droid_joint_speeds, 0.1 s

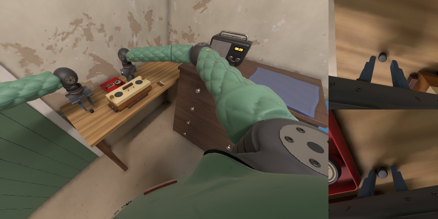R joints 86 31 -96 76 -92 82 23, 937 -168 16, -1 0 -100, 38 -93 0, 35. L joints 87 43 -95 107 85 -84 -94, 754 153 46, 0 0 -100, 38 -93 0, 35. Torso joints 593. Base. Head -28 49. Camera 134 -37 549, 57 -32 -76, -48 -88 1

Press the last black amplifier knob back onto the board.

[0.00, 0.00, 0.00, -0.01, 0.00, 0.00, 0.00, 1.00, -0.08, 0.00, -0.06, -0.01, -0.09, 0.10, 0.01, 0.69, 0.002, 0.000, 0.000, 0.00, 0.00, 0.00]
